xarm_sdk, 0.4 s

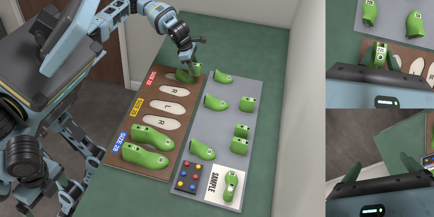R 401 -372 298, 0 0 -100, 0 100 0, 110. L 447 504 96, 40 8 -91, 18 -98 -1, 40. Base. Camera 851 -580 1099, -31 59 -74, 88 47 0
right.set_servo_cartesian([401.1, -372.0, 297.5, 179.9, 0.0, 180.0])
right.set_gripper_position(850)
left.set_servo_cartesian([447.5, 503.9, 95.9, -179.7, -24.2, 10.2])
left.set_gripper_position(309)
base.move(0.0, 0.0, 0.0)

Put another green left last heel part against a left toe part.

right.set_servo_cartesian([400.7, -372.0, 298.1, 180.0, 0.1, 180.0])
left.set_servo_cartesian([357.3, 492.8, 107.6, -180.0, -23.9, 10.3])
left.set_gripper_position(226)
